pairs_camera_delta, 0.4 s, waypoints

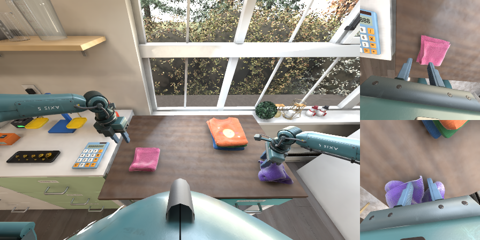R 427 210 613, -1 72 69, 38 -64 67, 37. L -262 91 544, 10 73 68, 99 -5 -9, 41. Base. Head 0 43. Camera 1381, 0 -73 -68

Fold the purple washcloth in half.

R: position x=+0 y=+9 z=+8 rotation rx=+0.1 ry=+0.0 rz=-0.1 | base forward=+0 left=+0 turn_left=+0.0
